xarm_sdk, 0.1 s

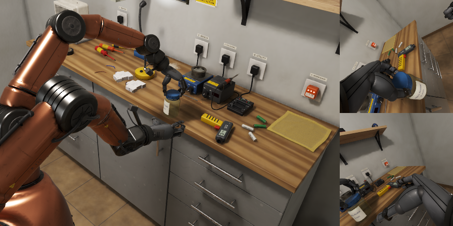R 484 312 1018, 27 92 -28, 96 -28 1, 81, tips 13 -11 103, 17 86 105, 4 89 105, -11 90 102. L 519 502 1016, 0 -1 -100, -100 7 0, 46, tips 17 -10 105, 18 -68 105, 3 -69 105, -11 -63 102. Camera 373 -574 1668, 11 82 -57, 99 -9 6
right.set_servo_cartesian([483.9, 311.8, 1017.7, 178.6, -73.7, 75.3])
right.set_gripper_position(850)
right.move_thumb(13.0, -10.7, 103.1)
right.move_index(17.3, 86.4, 105.1)
right.move_middle(3.9, 89.2, 104.9)
right.move_ring(-10.6, 89.8, 101.9)
left.set_servo_cartesian([519.5, 501.9, 1016.0, 180.0, -0.3, -94.2])
left.set_gripper_position(481)
left.move_thumb(17.2, -10.2, 104.6)
left.move_index(18.1, -67.9, 105.5)
left.move_middle(3.0, -68.8, 105.3)
left.move_ring(-10.9, -62.6, 101.9)

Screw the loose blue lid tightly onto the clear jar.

right.set_servo_cartesian([484.2, 253.0, 1033.2, 178.9, -73.7, 71.5])
right.move_thumb(13.1, -11.3, 102.8)
right.move_index(17.4, 89.6, 103.8)
right.move_middle(3.9, 89.4, 104.9)
right.move_ring(-10.5, 90.2, 101.6)
left.set_servo_cartesian([528.3, 515.2, 1014.4, 179.9, -0.1, -81.7])
left.set_gripper_position(323)
left.move_thumb(18.3, -43.7, 95.0)
left.move_index(17.1, -48.4, 101.5)
left.move_middle(3.5, -58.3, 103.2)
left.move_ring(-10.8, -59.2, 101.7)
